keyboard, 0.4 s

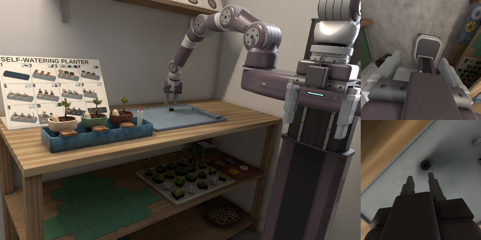R -23 319 1468, -6 94 35, 99 0 17, 36. L 280 128 516, 0 100 0, -66 0 76, 94. Base. Camera 380, 3 27 96, 99 -10 0

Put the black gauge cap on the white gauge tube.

R> d8 f7 w28 q1
